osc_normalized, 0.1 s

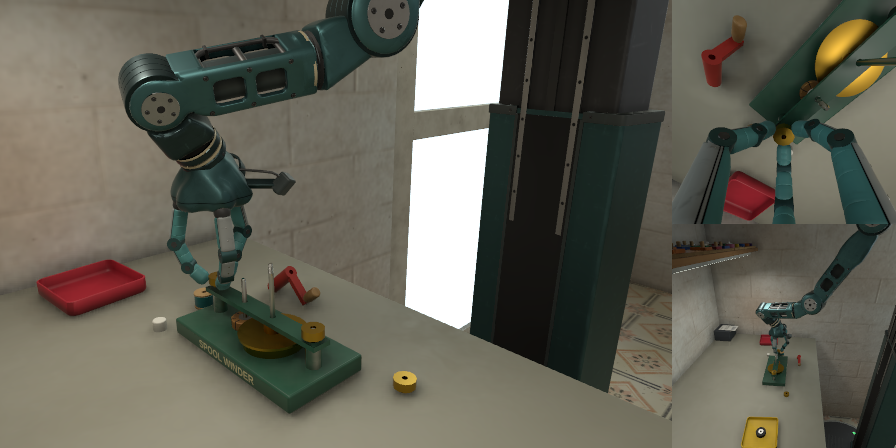R 434 -109 79, 0 0 -100, 89 45 0, 23, tips 0 -20 152, 17 10 153, -17 10 153. Base. Camera 628 484 340, -51 -80 -31, -84 54 0

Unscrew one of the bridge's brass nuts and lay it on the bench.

[0.000, 0.000, 0.000, -0.002, -0.002, 0.332, 0.91, 0.000, 0.023, -0.006, -0.025, -0.016, -0.011, 0.016, -0.007, -0.017, 0.000, 0.000, 0.000]
